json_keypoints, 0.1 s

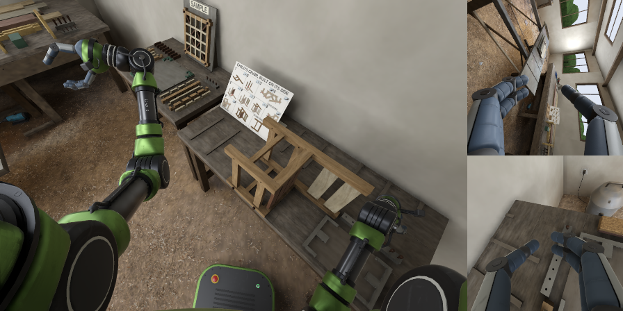R 385 -538 1003, -5 -72 -70, -97 21 -14, 18, tips 0 -18 146, 12 17 146, -12 17 146. L 566 597 1363, -40 87 -27, 12 34 93, 51, tips 0 35 145, 12 -34 146, -12 -34 147. Base. Head 8 55. Camera 105 11 1700, 56 8 -82, 14 -99 0
{"right": {"points": [391.0, -451.8, 1086.5, 403.5, -541.7, 1005.8, 366.8, -533.9, 1000.3], "thumb": [0.0, -18.1, 145.6], "index": [11.5, 17.2, 146.1], "middle": [-11.5, 16.6, 146.4]}, "left": {"points": [614.1, 491.9, 1394.9, 569.9, 609.1, 1395.7, 561.2, 584.4, 1329.3], "thumb": [0.0, 34.8, 145.5], "index": [11.5, -33.7, 146.5], "middle": [-11.5, -33.7, 146.9]}, "base": [0.0, 0.0, 0.000], "head": [0.139, 0.961]}

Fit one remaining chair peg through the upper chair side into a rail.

{"right": {"points": [389.6, -467.0, 1022.1, 393.6, -554.4, 937.8, 356.6, -545.1, 935.1], "thumb": [0.0, -18.3, 145.9], "index": [11.5, 17.5, 146.2], "middle": [-11.5, 16.9, 146.5]}, "left": {"points": [614.1, 491.8, 1395.0, 570.0, 609.0, 1396.0, 561.2, 584.2, 1329.1], "index": [11.5, -34.0, 146.5], "middle": [-11.5, -33.6, 147.0]}}
